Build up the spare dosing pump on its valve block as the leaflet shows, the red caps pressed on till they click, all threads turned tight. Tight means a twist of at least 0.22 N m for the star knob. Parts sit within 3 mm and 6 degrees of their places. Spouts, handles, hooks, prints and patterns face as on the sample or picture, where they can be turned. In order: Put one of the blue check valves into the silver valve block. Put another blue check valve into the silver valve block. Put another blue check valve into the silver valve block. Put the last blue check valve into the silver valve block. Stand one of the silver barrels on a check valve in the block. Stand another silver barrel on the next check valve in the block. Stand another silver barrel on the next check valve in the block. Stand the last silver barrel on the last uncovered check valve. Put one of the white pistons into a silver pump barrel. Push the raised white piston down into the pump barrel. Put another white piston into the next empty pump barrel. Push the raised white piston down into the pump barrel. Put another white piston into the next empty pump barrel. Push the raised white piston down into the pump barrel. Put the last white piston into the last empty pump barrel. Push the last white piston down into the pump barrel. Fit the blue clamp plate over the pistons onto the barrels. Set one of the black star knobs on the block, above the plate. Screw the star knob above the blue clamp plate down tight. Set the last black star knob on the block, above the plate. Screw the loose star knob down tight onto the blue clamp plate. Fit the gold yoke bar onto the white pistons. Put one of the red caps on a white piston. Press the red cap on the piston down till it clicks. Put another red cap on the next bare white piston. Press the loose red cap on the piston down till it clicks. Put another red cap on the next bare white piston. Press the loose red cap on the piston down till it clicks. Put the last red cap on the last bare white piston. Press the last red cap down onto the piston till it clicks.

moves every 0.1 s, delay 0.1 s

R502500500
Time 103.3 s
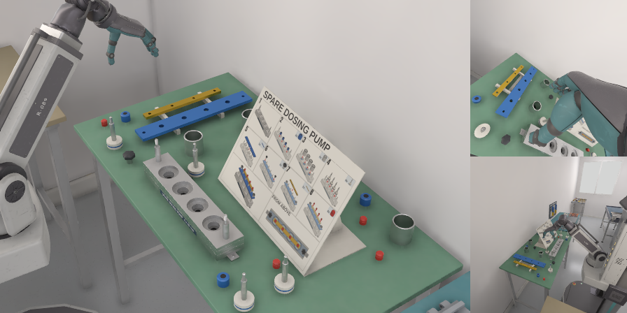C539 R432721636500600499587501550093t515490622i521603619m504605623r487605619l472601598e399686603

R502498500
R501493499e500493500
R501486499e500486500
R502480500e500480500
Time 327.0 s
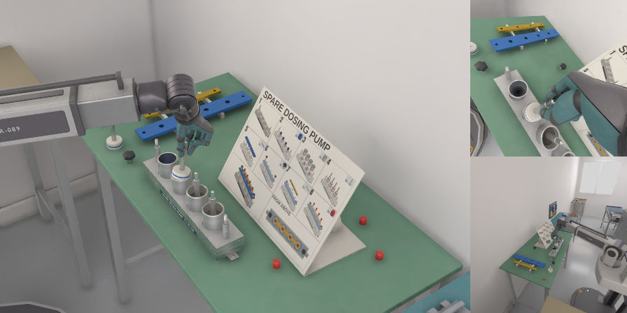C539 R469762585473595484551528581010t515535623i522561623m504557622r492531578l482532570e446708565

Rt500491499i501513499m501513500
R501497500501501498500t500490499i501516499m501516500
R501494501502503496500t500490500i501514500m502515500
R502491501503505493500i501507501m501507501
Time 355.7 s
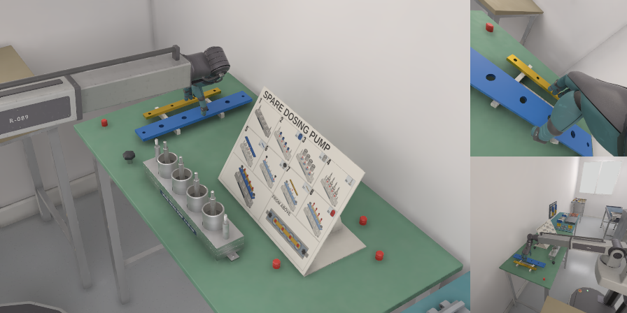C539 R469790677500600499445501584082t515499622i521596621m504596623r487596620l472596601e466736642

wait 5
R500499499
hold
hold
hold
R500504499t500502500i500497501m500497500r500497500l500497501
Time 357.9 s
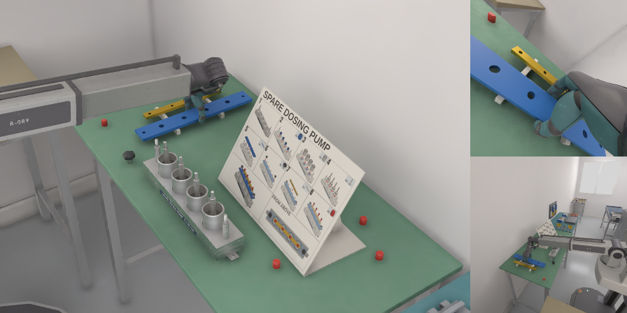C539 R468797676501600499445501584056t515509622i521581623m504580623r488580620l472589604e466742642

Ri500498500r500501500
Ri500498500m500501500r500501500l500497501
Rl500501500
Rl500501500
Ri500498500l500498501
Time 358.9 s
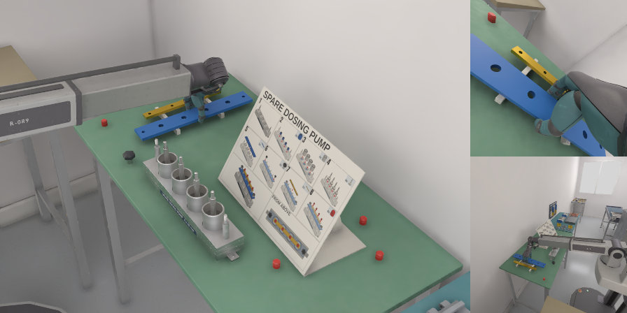C539 R468797676501600499445501584052t516513622i521580623m504580623r487580619l472582606e466742642

hold
hold
Rr501494499
hold
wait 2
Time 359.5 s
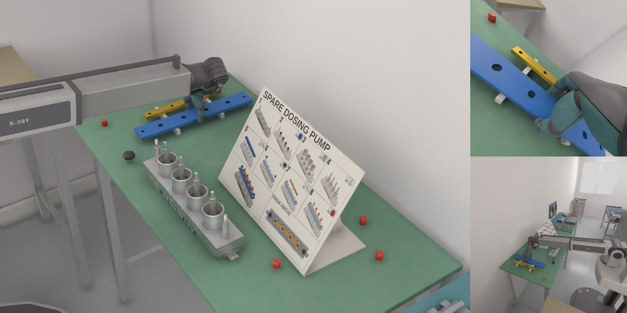C539 R468797676501600499445501584052t516513622i520580623m504580623r487580619l472585605e466742642

hold
R501494498
R502486497
R505476498501501500500
R509466499501503500500
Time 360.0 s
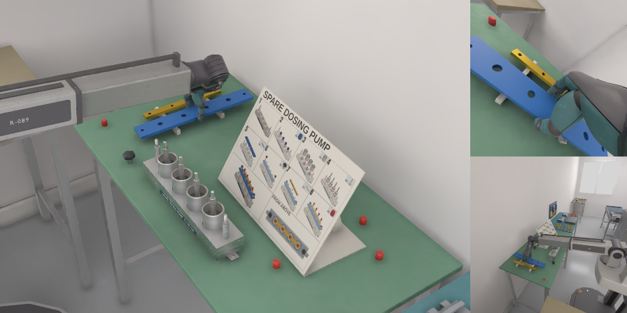C539 R469792675501600500446501584052t517513622i520580623m504580623r487580619l472585605e466738641

R511457497500504500500
R509451493500505500500
R501451484500507500500
R493455474500508500500
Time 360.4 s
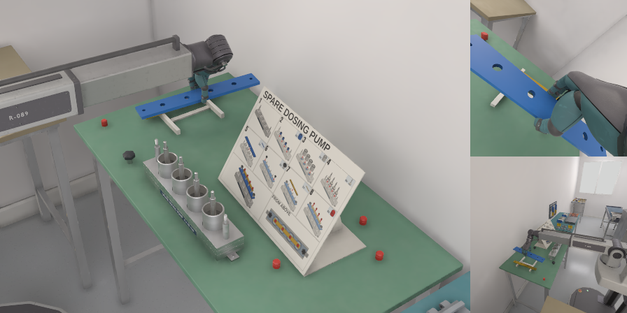C539 R472775673501600500451501587052t517513622i520580623m504580623r487580619l472585605e468725639

R485462466500509500500
R481469460500509501500
R479476456500509501500
R480482453499510500500
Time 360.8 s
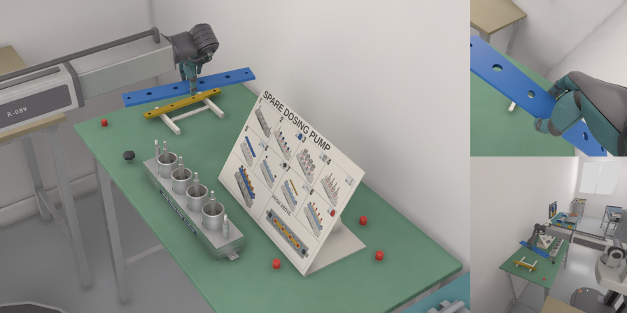C539 R464759656500600500465500594052t517513622i520580623m504580623r487580619l472585605e455709619

R483486450499512500500
R487489448500513500500
R492492447500514500500
R496495447499515501500
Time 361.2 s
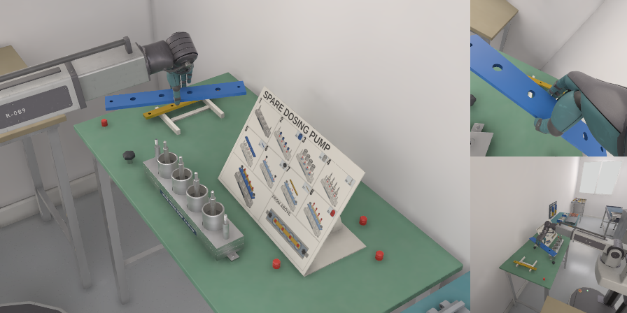C539 R458754634501600500484500599052t517513622i520580623m504580623r487580619l472585605e443705597

R502498448499517501500
R507500449499518500500
R509501453499518500500
R510502457499518500500
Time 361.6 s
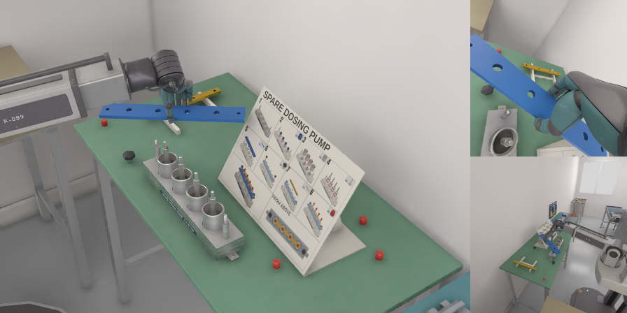C539 R460754612500600499511501599052t517513622i520580623m504580623r487580619l472585605e436705578

R511503462499519500500
R512504465499519500500
R512504468500518500500
R511504470500518500500
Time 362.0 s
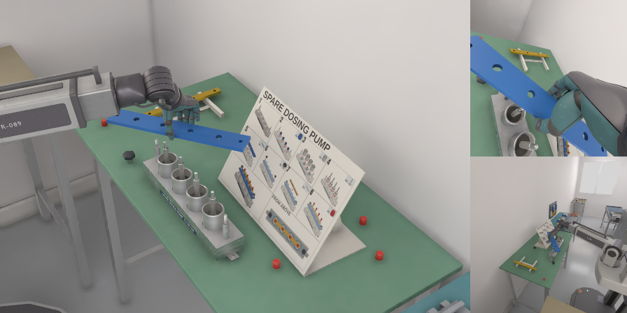C539 R464755596500600499538501593052t517513622i520580623m504580623r487580619l472585605e433707566

R510504473499519500500
R510503475499519500500
R509504476499519500500
R509504477499518500500
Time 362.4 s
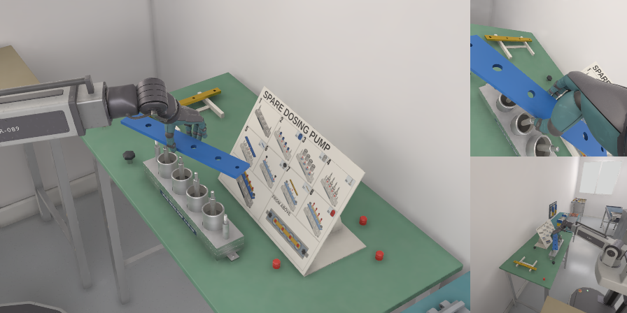C539 R468757584499600499563502578052t517513622i520580623m504580623r487580619l472585605e430708559

R508504480500517500500
R507503484500515500500
R505503487499512500500
R504503489499509500500
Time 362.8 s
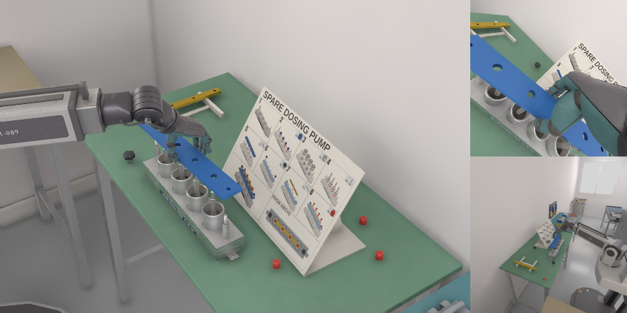C539 R471759577498600499579502562052t517513623i520580623m504580623r487580619l472585605e427710556

R502504492500506500500
R501505494
hold
hold
